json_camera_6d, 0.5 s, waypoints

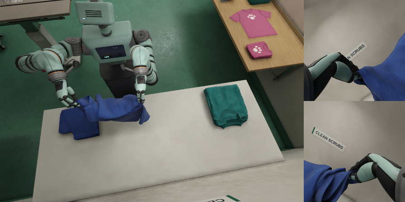R -316 16 594, 36 67 65, 8 67 -74, 0, tips 14 31 105, 19 42 105, 3 37 104. L -54 -2 642, -4 79 61, -20 -60 77, 0, tips 13 -29 105, 18 -41 105, 3 -41 107. Base. Camera 1147, 0 -37 -93
{"right": {"position": [-0.316, 0.016, 0.594], "rotation": [0.930, -0.315, -0.190, 0.076, 0.670, -0.739], "gripper": 0.000, "thumb": [0.014, 0.031, 0.105], "index": [0.019, 0.042, 0.105], "middle": [0.003, 0.037, 0.104]}, "left": {"position": [-0.054, -0.002, 0.642], "rotation": [-0.979, 0.096, -0.182, -0.203, -0.601, 0.773], "gripper": 0.000, "thumb": [0.013, -0.029, 0.105], "index": [0.018, -0.041, 0.105], "middle": [0.003, -0.041, 0.107]}, "base": [0.000, 0.000, 0.000]}

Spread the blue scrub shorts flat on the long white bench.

{"right": {"position": [-0.301, -0.029, 0.526], "rotation": [0.974, -0.225, -0.024, 0.081, 0.446, -0.891], "gripper": 0.000, "thumb": [0.019, 0.071, 0.079], "index": [0.013, 0.013, 0.087], "middle": [0.005, 0.025, 0.097]}, "left": {"position": [-0.057, 0.012, 0.674], "rotation": [-0.965, 0.065, -0.255, -0.237, -0.637, 0.733], "gripper": 0.000, "thumb": [0.018, -0.070, 0.080], "index": [0.014, -0.014, 0.088], "middle": [0.005, -0.024, 0.096]}, "base": [0.000, 0.000, 0.000]}
